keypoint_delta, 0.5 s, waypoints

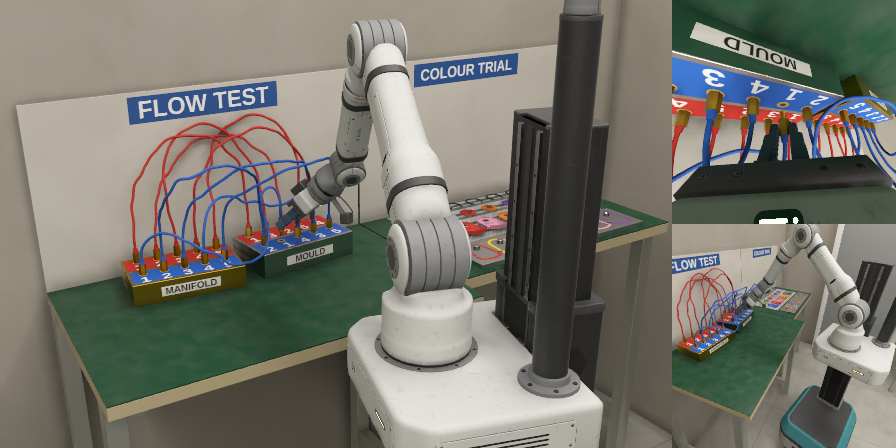R -133 625 1687, -67 68 31, -42 0 -91, 14. Base. Camera 1532, -1 35 94, 100 2 0

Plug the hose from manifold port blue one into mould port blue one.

R500516500494500487506500513 B500500500
